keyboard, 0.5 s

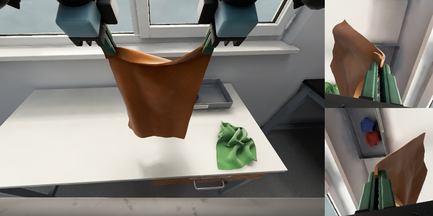R 106 128 307, 0 87 50, 1 50 -87, 3. L -122 129 307, -1 87 49, 0 -49 87, 6. Base. Head 0 48. Camera 1379, 0 74 67, 100 0 0

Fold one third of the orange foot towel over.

R> x3
